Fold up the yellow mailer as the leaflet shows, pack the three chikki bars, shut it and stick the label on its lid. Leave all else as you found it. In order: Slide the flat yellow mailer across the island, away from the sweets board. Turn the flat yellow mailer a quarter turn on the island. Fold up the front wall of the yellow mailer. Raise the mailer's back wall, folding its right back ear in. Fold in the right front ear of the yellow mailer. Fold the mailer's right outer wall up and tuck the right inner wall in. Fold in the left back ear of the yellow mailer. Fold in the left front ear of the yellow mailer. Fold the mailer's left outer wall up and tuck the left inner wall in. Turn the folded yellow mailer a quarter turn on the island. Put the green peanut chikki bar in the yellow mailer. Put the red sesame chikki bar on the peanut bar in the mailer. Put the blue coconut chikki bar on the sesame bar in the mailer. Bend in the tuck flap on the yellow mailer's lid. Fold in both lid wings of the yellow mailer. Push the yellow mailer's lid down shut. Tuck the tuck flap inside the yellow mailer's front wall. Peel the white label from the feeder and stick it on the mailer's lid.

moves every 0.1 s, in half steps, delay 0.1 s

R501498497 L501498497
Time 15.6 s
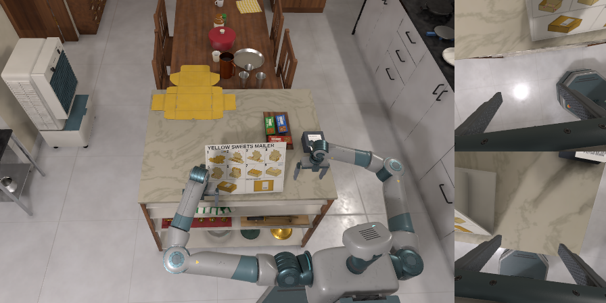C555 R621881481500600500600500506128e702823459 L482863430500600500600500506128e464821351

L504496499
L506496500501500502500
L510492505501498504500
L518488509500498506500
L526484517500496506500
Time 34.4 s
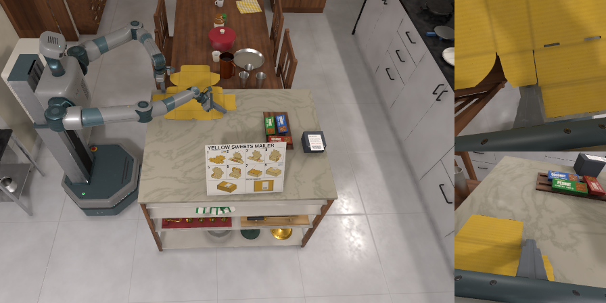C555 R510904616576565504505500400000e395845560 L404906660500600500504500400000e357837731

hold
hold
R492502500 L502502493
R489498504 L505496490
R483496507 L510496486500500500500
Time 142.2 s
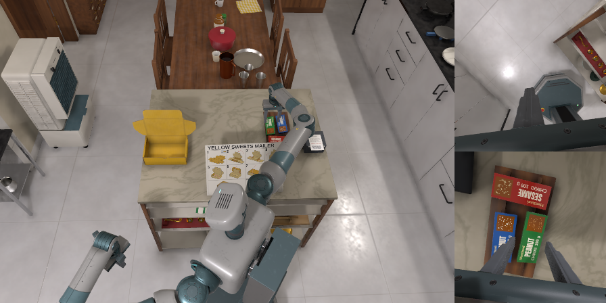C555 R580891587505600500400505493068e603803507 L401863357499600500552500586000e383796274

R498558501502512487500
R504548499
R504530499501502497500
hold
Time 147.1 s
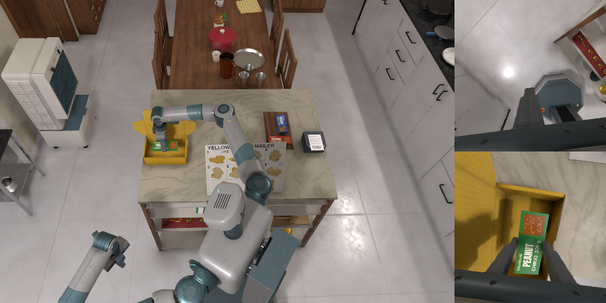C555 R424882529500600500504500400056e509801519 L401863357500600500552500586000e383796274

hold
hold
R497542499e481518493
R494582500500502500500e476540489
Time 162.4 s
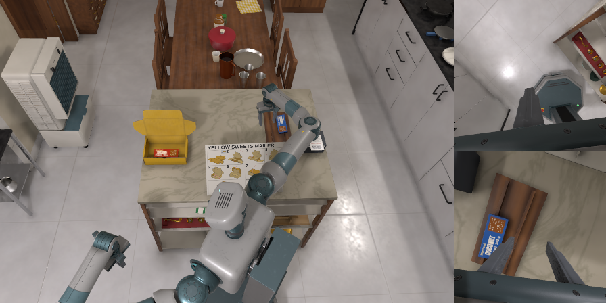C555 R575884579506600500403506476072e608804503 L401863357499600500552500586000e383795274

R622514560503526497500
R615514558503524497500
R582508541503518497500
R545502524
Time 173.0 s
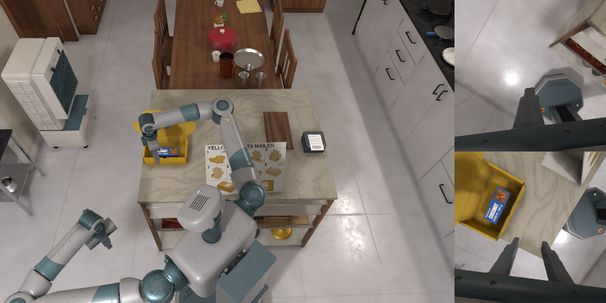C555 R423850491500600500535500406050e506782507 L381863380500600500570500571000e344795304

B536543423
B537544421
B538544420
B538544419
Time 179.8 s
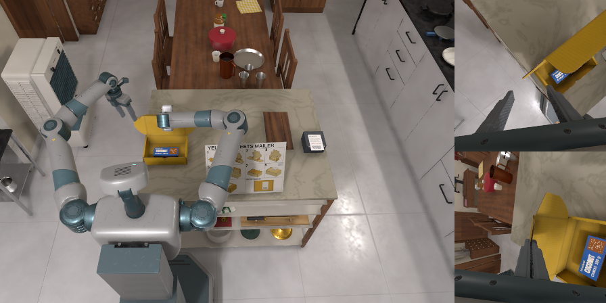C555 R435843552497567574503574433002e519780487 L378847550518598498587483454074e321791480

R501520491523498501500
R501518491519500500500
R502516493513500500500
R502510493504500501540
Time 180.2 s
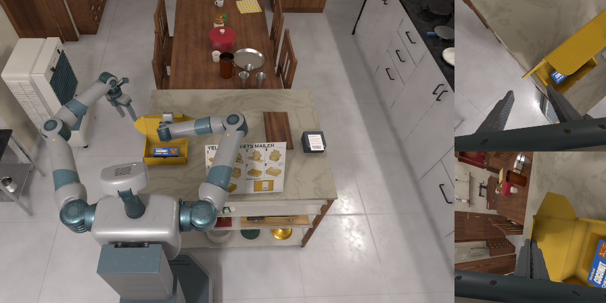C555 R435844551496553585502585447002e519785488 L378847550518598498587483454074e321791480

R503498482498500501540
R505482463494500500540
R513456435487508506535
R522448411476518512532e515454489
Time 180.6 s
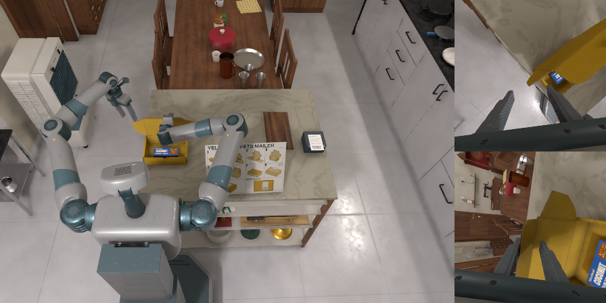C555 R436845549496551586502586449042e519786488 L378848550518598498587483454074e321791480

R537452417469524516500
R546466439466528519500
R554480466466528519500
R558490486466528519500
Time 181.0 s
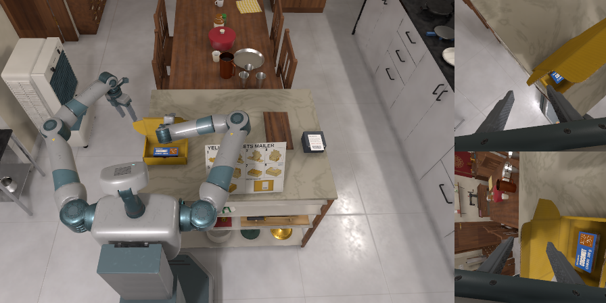C555 R440837536500563578489578438074e523779486 L378847550518598498587483454074e321791479

R562494497466528519500
R564496503464528520500
R563498506464528520500
R561498508466528519500
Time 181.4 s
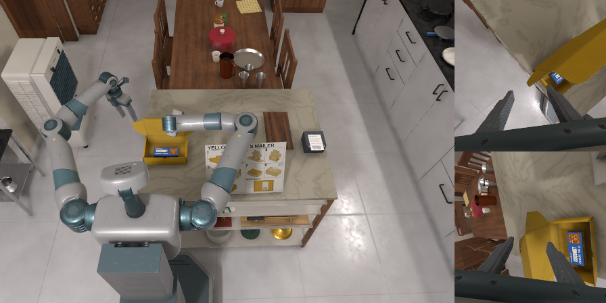C555 R450836535504577564470562427074e531778482 L378847550518598498587483454074e321791479

R558500511466528519500
R552504513466528519500
R543508518466528519500
R536512520466528519500e504514501
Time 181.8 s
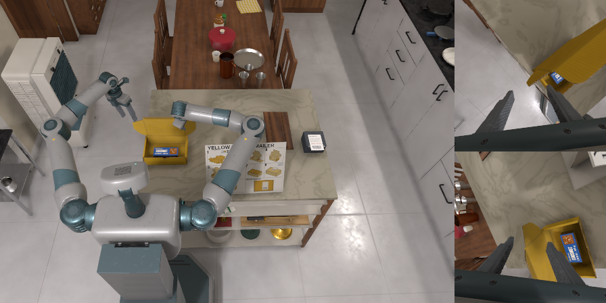C555 R460837537503589546452542423074e538780479 L378847550518598498587483454074e321791479

R527514525466528519500e494514506
R521518527466528519500
R512522532468528518500
R507526536468528518500
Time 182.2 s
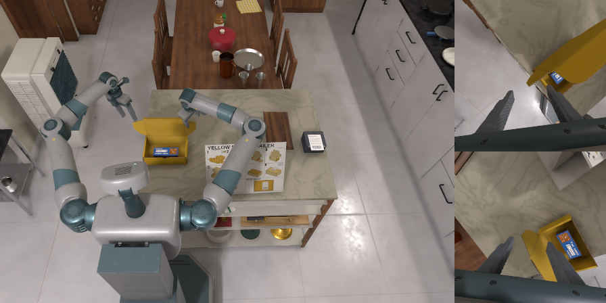C555 R465839542499596527436520426074e539782479 L378847550518598498587483454074e321791479

R501526537469528520500
R499526538469528520500
R497528539466528519500
R497526539470526518500
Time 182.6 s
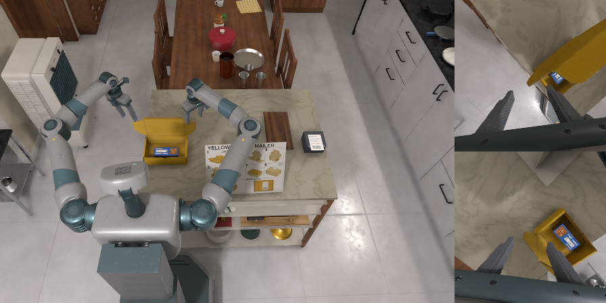C555 R466844548491599509424499435074e533786483 L378847550518598498587483454074e321791479

R498518526479518513500
R498508513490510507500
hold
hold
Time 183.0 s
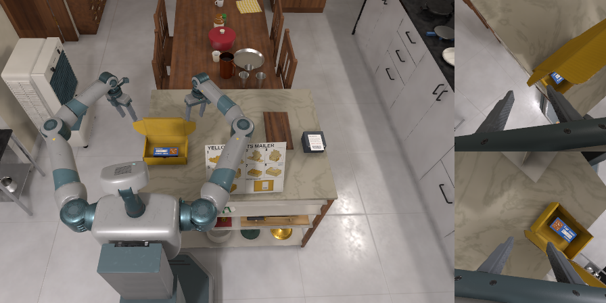C555 R466847553483598497418484446074e527790486 L378847550518598498587483454074e321791479

hold
hold
hold
hold
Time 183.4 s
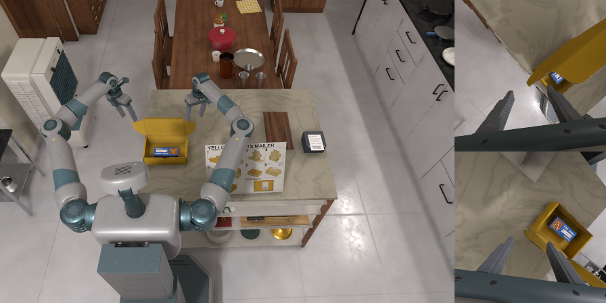C555 R466847553482598496417483447074e526790486 L378847550518598498587483454074e321791479

R499496496
hold
hold
hold
hold
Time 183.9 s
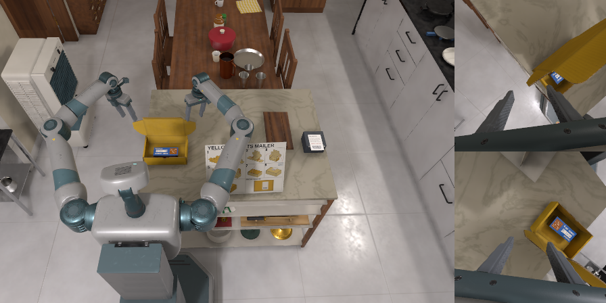C555 R465847553482598496417483446074e526790486 L378847550518598498587483454074e321791479

R493532492504502499500 L520530496503500501500
R488564487506502500500 L538562494507502502500
R485584486506502500500 L542582493
R487576492 L530578497
R492550494 L516554497
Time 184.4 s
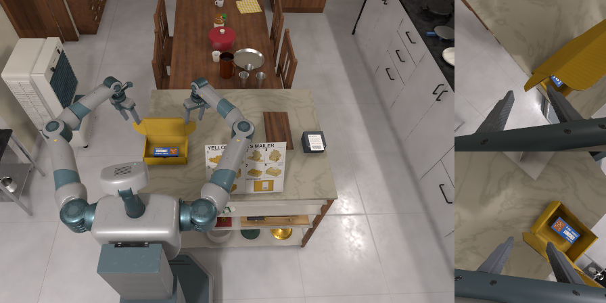C555 R464855552483599499417485447074e528794486 L383855550517599500587485453074e321795480

R494526495
hold
R499500496500500500480 L501500496502500499480
hold
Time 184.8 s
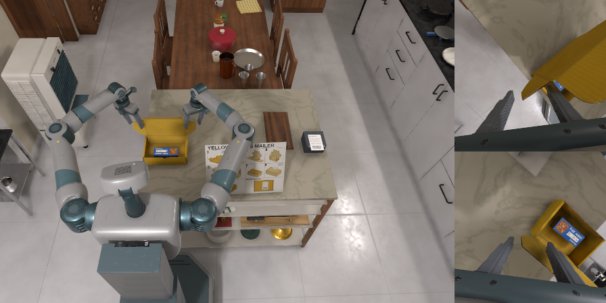C555 R463862552483598499417485447074e529798486 L385862550517599500587485453074e322799480

L499498498500500500500
L499498498
R501498496500502500488 L501498496500498500488
R501498489502514499500 L500498487502486499500
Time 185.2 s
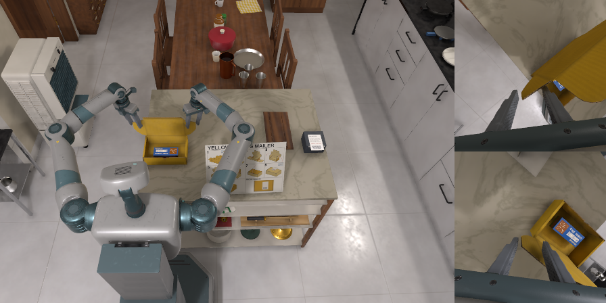C555 R462862552483598499417485447054e528798486 L384862550517599501587485453054e322799480

R502498480504526499495 L500498479503474501496
R502498472504536499500 L502498472503464503500e479492488
R496496466504540499496 L507498468503460503495
R494498466504540499500 L509498468505458503500
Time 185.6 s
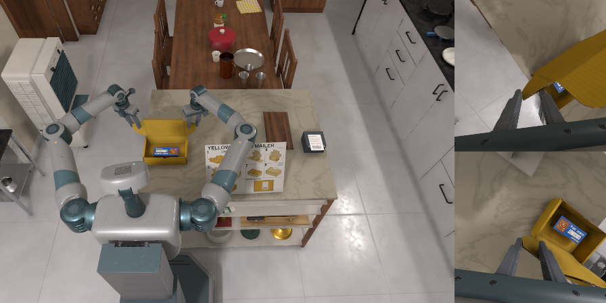C555 R463862550484599503411486457037e532798484 L384862547516599504592487464038e319799479

R487498466505540496494 L515498466503460503494
R483498466505538494500 L519500467504462505500
R477498465502536493494 L526498469502464506494
R470498465500534492500 L532498469500466508500
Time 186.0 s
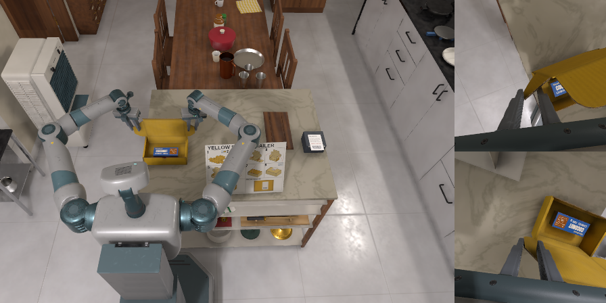C555 R462863545488599509403490478029e535796483 L386863542511599510598490486030e316797477

R466498467497532490494e463484516 L537500472497468509494
R461498470497528490500 L542500474495472510500
R457500476494522489495 L544500480492478509495
R459500482493516492500 L541500485492484509500
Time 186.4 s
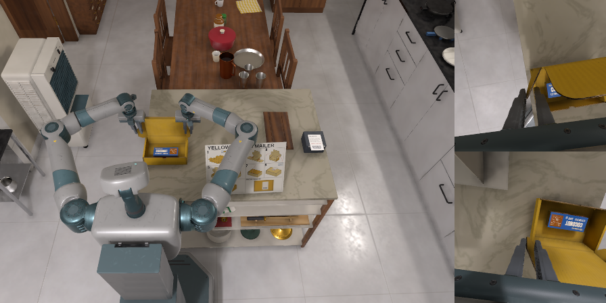C555 R457863540495599510400495497019e531794485 L391863538504599510600495504019e320796479

R463500489492510494500 L537500491492490507500
R475498493494506495500 L525498494
L513498496
hold
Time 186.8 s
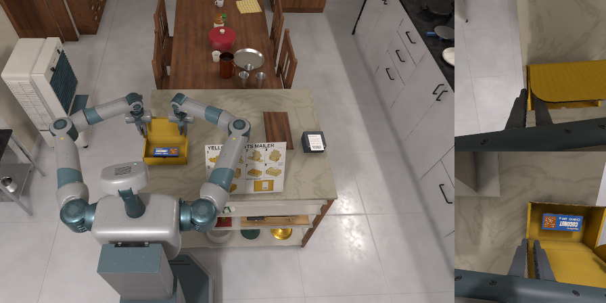C555 R451863538500600506400499505014e523793488 L397863536499600506599500512014e328795483

R499498496500500500486 L501498497500498500486
hold
hold
L499498496500500500500
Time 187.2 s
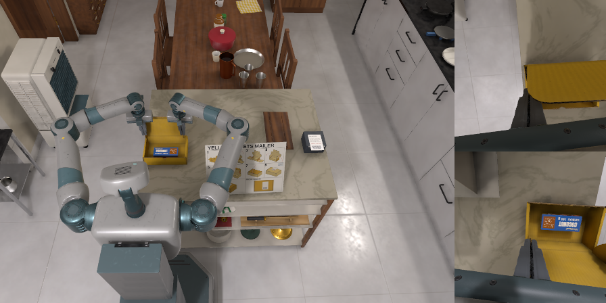C555 R450863537500600505400500505002e522792488 L398863536499600506599500513002e329795483

hold
hold
hold
hold
R503506489515502500500 L500506487513500500500
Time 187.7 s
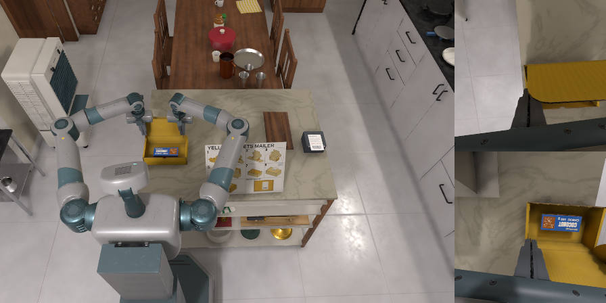C555 R450863537500600506400500504002e522793488 L398863536499600506599500512002e328795483

R504514478528502502500 L499514477528500502500e466500485
R502522468539502503500 L501522468539500503500
R503526463540502502500 L499526465540498502500
R502528466542502501500 L500528466540498502500
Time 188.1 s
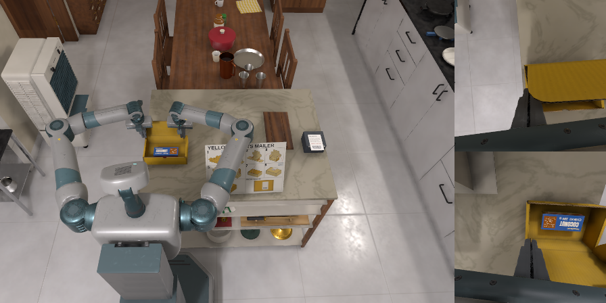C555 R451865535500598518400499505002e527793486 L398865534498598518599499512002e324795481

R501530470542500501500 L501530468542498501500
R501532470540500502500 L501534470540498502500
R501534470540500502500 L499534471540500502500
R502534472540502502500 L500536475540500502500
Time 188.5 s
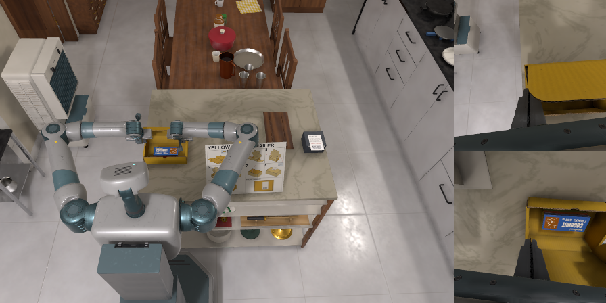C555 R451871530499589545400497504002e533797484 L398871528497589545599497512002e318798478

R500536475540502502500e503550497 L500538475540500502500e497550499
R502536479541502504500e497556499 L500538479540498500500e506556498
R500538481541500504500 L500540481540498500500e513562500
R500538485540500502500 L501542483540498500500
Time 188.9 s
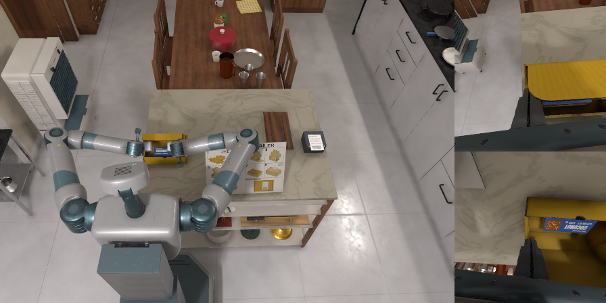C555 R451877526498575566400495503002e534805483 L398877525497575566599495510002e317806478

R500536487539500503500e479562500 L500540485538498501518
R499526490528502502500e483534505 L501528489527500500500
hold
hold
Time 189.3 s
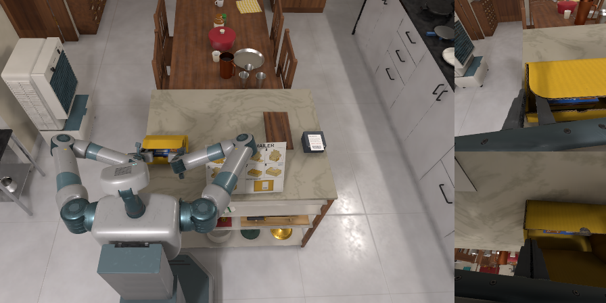C555 R451883525498560580400494502002e532815483 L398883523497561579599493509020e319817477

L501498489501500502500
L499490458491502505500
L495482424481506506500e492474500
L479476414468510506500
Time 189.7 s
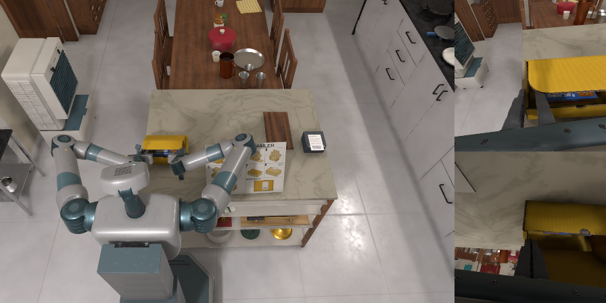C555 R451883525498560580400494502002e531815483 L398883520497562578599495508020e320819477

L458474425461514504500
L431476455458516499500
L414474485458516492500
L417474522458518486500
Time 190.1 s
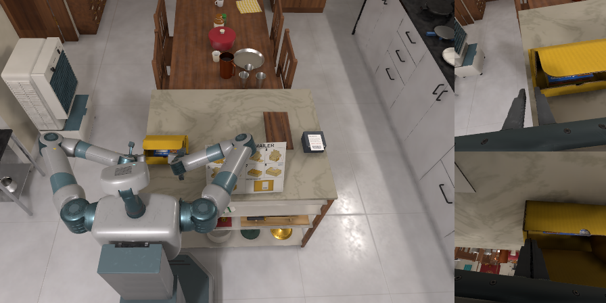C555 R451883525498559580400494502002e531815484 L391879509501577564600498501020e310810473

Re502500499 L434472550460520481510e400430416
Re500500500 L459472576463524476500e438442442
L479472593469526474500e472458471
L496476606473528473500
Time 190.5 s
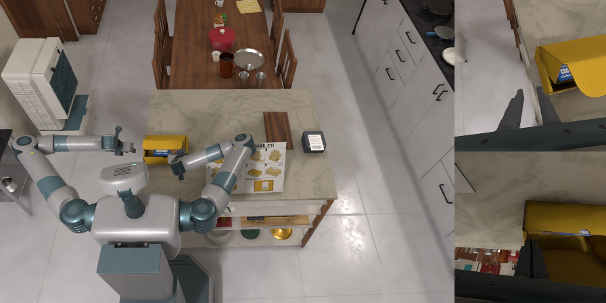C555 R451883525498560580400494503002e531815483 L380875518515589544599487491030e293799460

L509482615475530472510
L525490620479532473500
L540496622483532474500
L556500617486532475500
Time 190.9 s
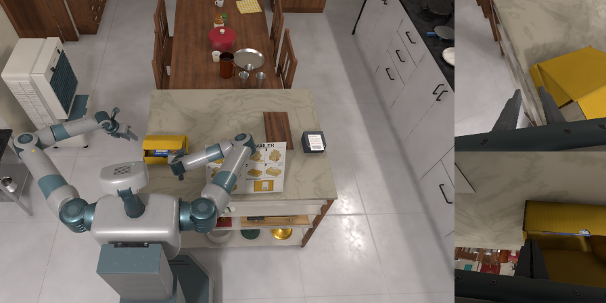C555 R451883525498559580400494503002e531815483 L381873537535590525593471478040e295797462

L570506604486530477540
L593510576490524482540
L616516548492518488540e619536572
L631518524494514494535
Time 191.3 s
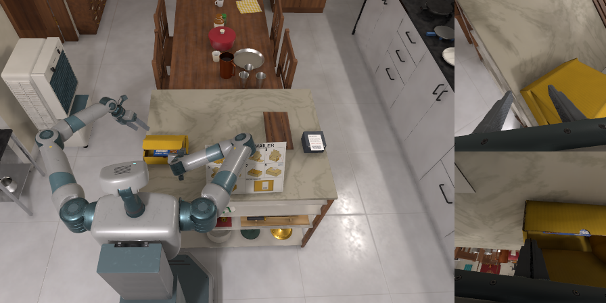C555 R451883525498559580400494503002e531815483 L393874554549586511584457466080e311805474

L638518513495510497500
L640516511497510497500
L636518506497508497500e618524541
L617520486497506497500e591520528
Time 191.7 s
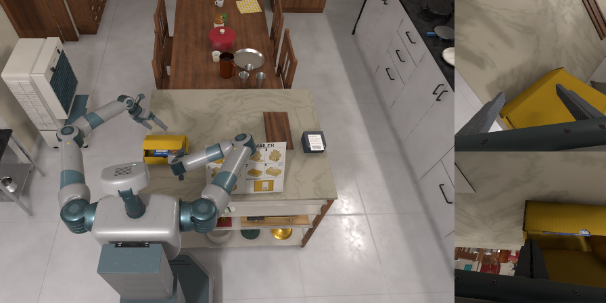C555 R451883525498559580400494502002e531815484 L416878557552585505580454462115e329809483

L592520465497504499500e555514516
L557526455e518514503
L528528456500502500500e499516498
L509520470e497514499
